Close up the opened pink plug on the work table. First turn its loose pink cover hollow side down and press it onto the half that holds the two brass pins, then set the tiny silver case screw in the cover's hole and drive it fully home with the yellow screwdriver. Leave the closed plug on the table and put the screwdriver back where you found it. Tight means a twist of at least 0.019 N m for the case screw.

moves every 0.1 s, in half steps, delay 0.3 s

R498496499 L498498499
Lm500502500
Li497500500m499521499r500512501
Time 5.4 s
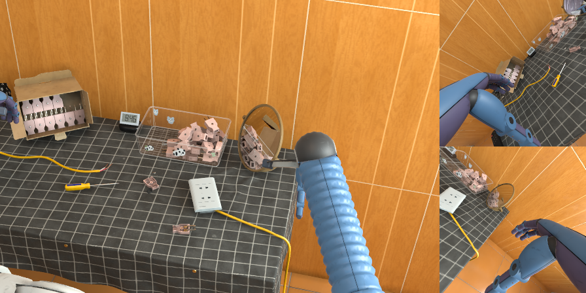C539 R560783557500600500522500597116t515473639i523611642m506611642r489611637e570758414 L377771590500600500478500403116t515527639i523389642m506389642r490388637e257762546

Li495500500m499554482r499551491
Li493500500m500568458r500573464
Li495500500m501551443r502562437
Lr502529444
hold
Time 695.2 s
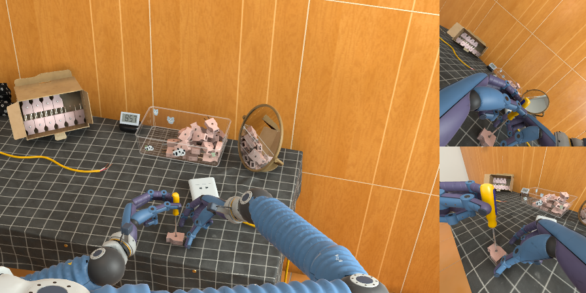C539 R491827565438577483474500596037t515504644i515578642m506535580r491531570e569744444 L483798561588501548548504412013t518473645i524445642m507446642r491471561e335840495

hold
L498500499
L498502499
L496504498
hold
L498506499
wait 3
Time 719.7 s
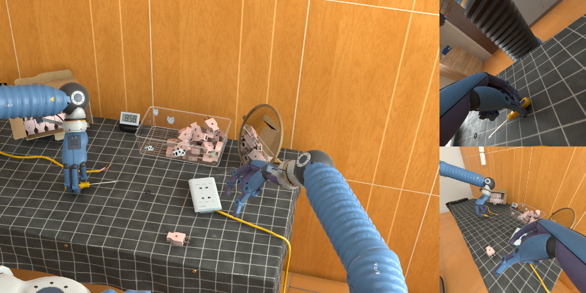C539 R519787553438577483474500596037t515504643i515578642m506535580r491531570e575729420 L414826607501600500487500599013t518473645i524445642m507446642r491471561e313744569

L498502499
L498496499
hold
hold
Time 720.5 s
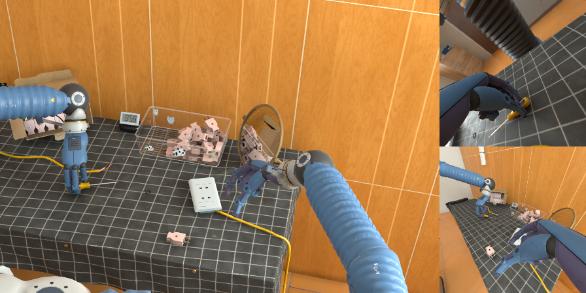C539 R519787553438577483474500596037t515504643i515578642m506535580r491531570e575729420 L414827607501600500486500599013t518473645i524445642m507446642r491471561e314744569

Lt500496500i500502499m500502499
Lt500501500i500499500m500499500
hold
Lt500500501i500499500m500499500
Lt500501500i500499500
Lt500503500i500496500m500496500
Lt499508499i500492499m500490499r500499504
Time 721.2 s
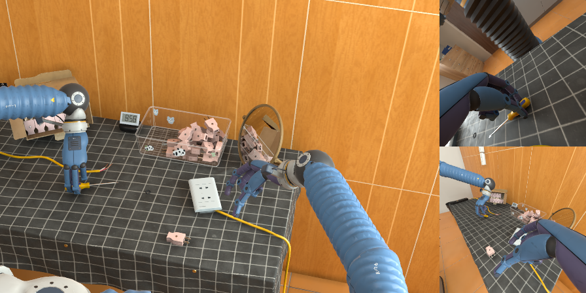C539 R519787553438577483474500596037t515504643i515578642m506535580r491531570e575729420 L414827607501600500486500599017t518476645i524443642m507444643r491471561e314744569

Lt498509499i500491499m500490499r500499506
Lt498506500i500494500r500499506
Lt498501500m499498500r500499505
Lr500499503
Lr500499502
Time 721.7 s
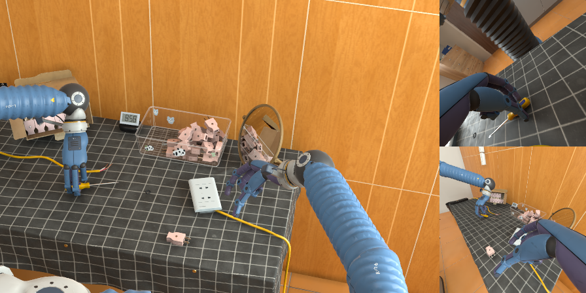C539 R519787553438577483474500596037t515504643i515578642m506535580r491531570e575729420 L414827607501600500486500599032t517483645i524436642m507435642r491470565e314744569

hold
hold
L498468499
L496440498
L488420497
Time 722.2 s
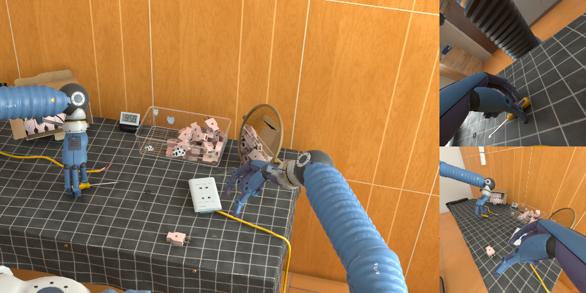C539 R519787553438577483474500596037t515504643i515578642m506535580r491531570e575729420 L414827607501600500486500599036t515484645i524433642m506433642r491469570e314744569

L477420493
L456416490
L438414486
L430412485
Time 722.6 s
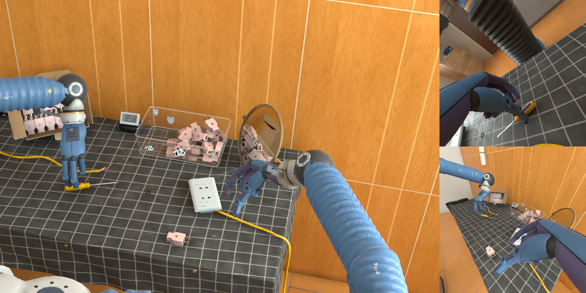C539 R519787553438577483474500596037t515504643i515578642m506535580r491531570e575728420 L413817607501600500487500599035t515484645i524433642m506433642r491469570e311739570

L430412485
L432412486
L435418487
L458448491e470474493
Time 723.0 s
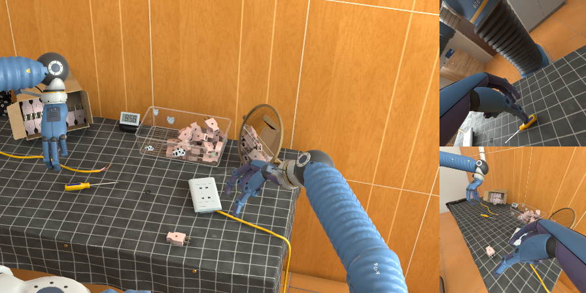C539 R519787553438577483474500596037t515504643i515578642m506535580r491531570e575729420 L402800605501600501487500599035t515484645i524433642m506433642r491469570e297731569

hold
hold
hold
hold
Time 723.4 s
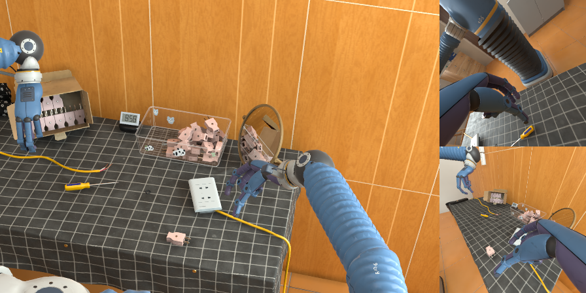C539 R519787553438577483474500596037t515504643i515578642m506535580r491531570e575729420 L390784603501600501486500599035t515484645i524433642m506433642r491469570e285723566

L497496496
hold
hold
hold
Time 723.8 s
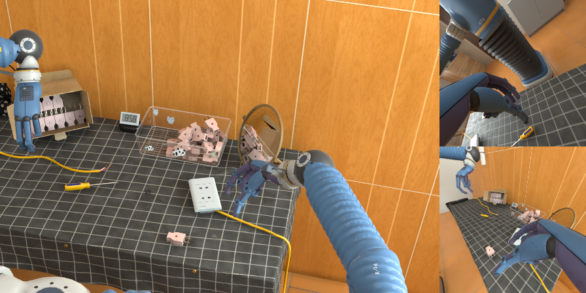C539 R519787553438577483474500596037t515504643i515578642m506535580r491531570e575729420 L390784603501600500486500599035t515484645i524433642m506433642r491469570e285723566

hold
hold
hold
hold
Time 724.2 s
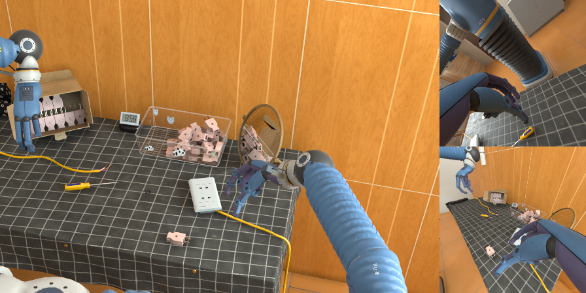C539 R519787553438577483474500596037t515504643i515578642m506535580r491531570e575729420 L390784602501600500486500599035t515484645i524433642m506433642r491469570e285723566

hold
hold
hold
hold
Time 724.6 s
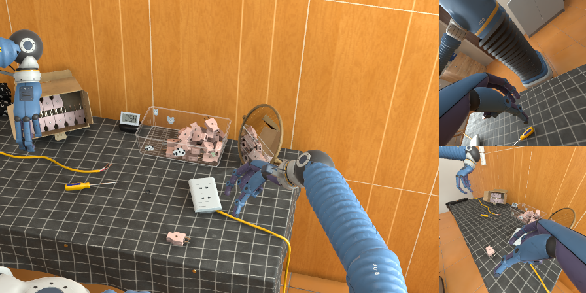C539 R519787553438577483474500596037t515504643i515578642m506535580r491531570e575729420 L390784602501600500486500599035t515484645i524433642m506433642r491469570e285723566

done
